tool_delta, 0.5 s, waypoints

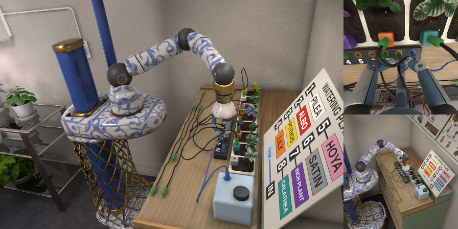R 142 574 803, -1 100 -3, -76 -3 -65, 0, tips 0 -12 146, 4 0 145, -7 5 148. Base. Camera 661, -6 50 87, 99 11 0

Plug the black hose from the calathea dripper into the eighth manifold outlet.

R498501506500500500499t500504498i494498497m509494494 B500500500
